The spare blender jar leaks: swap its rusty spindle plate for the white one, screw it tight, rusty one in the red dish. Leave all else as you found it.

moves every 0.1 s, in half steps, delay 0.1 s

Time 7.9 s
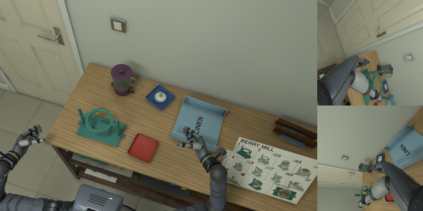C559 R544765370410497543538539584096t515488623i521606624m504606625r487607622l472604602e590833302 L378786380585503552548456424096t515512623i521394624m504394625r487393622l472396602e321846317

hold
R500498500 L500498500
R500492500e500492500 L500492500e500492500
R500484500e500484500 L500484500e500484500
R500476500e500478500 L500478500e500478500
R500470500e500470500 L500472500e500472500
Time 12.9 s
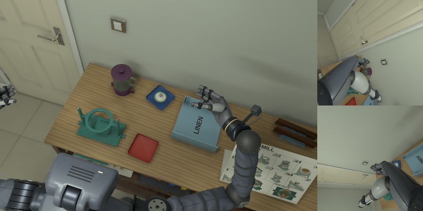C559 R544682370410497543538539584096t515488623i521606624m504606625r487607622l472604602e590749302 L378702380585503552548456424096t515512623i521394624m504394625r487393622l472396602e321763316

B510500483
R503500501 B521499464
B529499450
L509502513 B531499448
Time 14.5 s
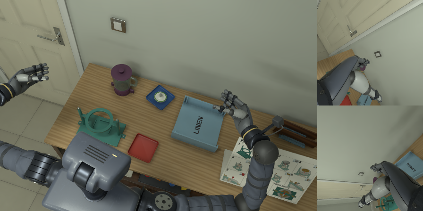C559 R564681366419497558553539575096t515488623i521606624m504606625r487607622l472604602e596749292 L402702406593503536534456417096t515512623i521394624m504394625r487393622l472396602e335763354

Li500499500
Lt500505498i500493497m500497498r500499500
Lt500513493i500485492m500489494r500493496l500497498
Lt500519488i500480487m500483489r500487492l499491494
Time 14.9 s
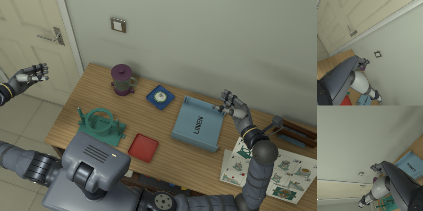C559 R564682367419497558553540575096t515488623i521606624m504606625r487607622l472604602e596749292 L402702407593503536534456417096t515515622i521392623m504392624r487392621l472396602e335763354

Lt500518487i500482486m500483488r500485489l498483486
Lt499512490m500490492r500485488l498483484
Lt500506494i500494494m500492493r500490492
Lr500493494l499495493
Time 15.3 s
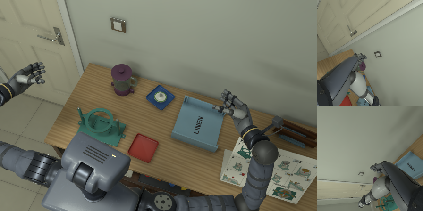C559 R564682367419497558553539575096t515488623i521606624m504606625r487607622l472604602e596749292 L402702407593503536534456417096t515535608i521372609m504374612r487374608l470378587e335763354

hold
Li500500499
L499500503l500500501
L499500507499500498500
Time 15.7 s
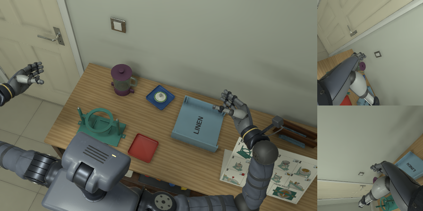C559 R564682367419497558553539575096t515488623i521606624m504606625r487607622l472604602e596749292 L402702406593503536534456417096t515536607i521371607m504370608r487370604l469375583e335763354

L502500513499502494500
L503498519498502492500l500500499
L501500524498502492500e506502508
L500500531497500490500e508508512
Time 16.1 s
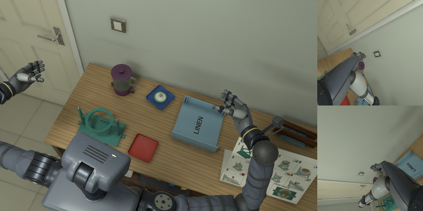C559 R564682367419497558553539575096t515488623i521606624m504606625r487607622l472604602e596749292 L402702410594500535531454417096t515536606i521371607m504370608r487369604l470376585e335763355

L500500538496500488500e509510513
L502502544495502487500e505508509
L503506550497502486500e507510510
L502510555496500484500e511512512
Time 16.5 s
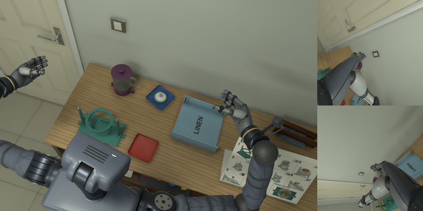C559 R564682367419497558553539575096t515488623i521606624m504606625r487607622l472604602e596749292 L403702418594492534525449418096t515536606i521371607m504370608r487369604l470377586e337765357

L504512561494500483500e513512516
L508518568494500483500e514512518
L509524574494498483500e513512516
L511530578494498483500e516514519
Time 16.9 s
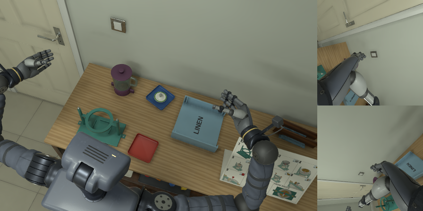C559 R564682367419497558553539575096t515488623i521606624m504606625r487607622l472604602e596749292 L404705432592482534518443420096t515536606i521371607m504370608r487369604l470377586e340767361

L514536580494498485500e517514520
L518544583494496485500e520512521
L523552585493496486500e521512523
L529560586492494488500e522510525
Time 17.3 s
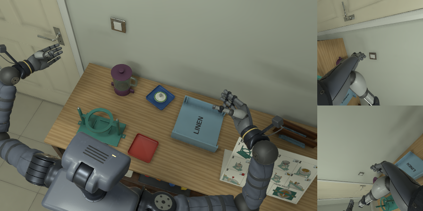C559 R564681367419497558553539575096t515488623i521606624m504606625r487607622l472604602e596749292 L408713450589473536512438423096t515536606i521371607m504370608r487369604l470377586e344770365

L532570585494494492500e522510525
L538576582495494494500e522508525
L540582578495494496500e524508526
L545586574497494499500e525506527
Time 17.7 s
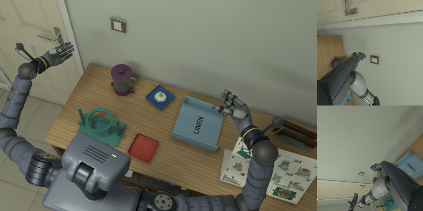C559 R564682367419497558553539575096t515488623i521606624m504606625r487607622l472604602e596749292 L415728469586469541511434426096t515536606i521371607m504370608r487369604l470377586e349772371

L548592567499494503500e525502527
L551596559498496505500e525500527
L552596552500496509500e528500528
L552598545504498512500e528500528
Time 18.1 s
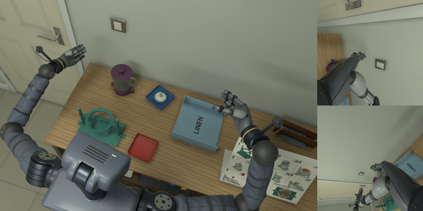C559 R564682367419497558553539575096t515488623i521606624m504606625r487607622l472604602e596749292 L426748483586472543515434427096t515536606i521371607m504370608r487369604l470377586e355773377

L551596539506498512500e528496528
L550596531508500516500e531496529
L546592524509502518500e530494527
L543588518510504520500e529492526
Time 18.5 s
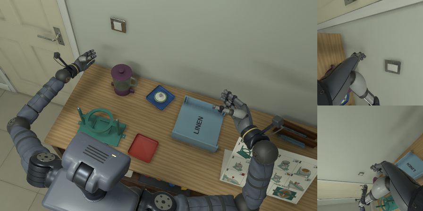C559 R564682367419497558553539575096t515488623i521606624m504606625r487607622l472604602e596749292 L437769491588478542522440423096t515536606i521371607m504370608r487369604l470377586e361772383

L538582512512504523500e526490525
L533576508514506522500
L527570504516510523500
L523564502516512523500
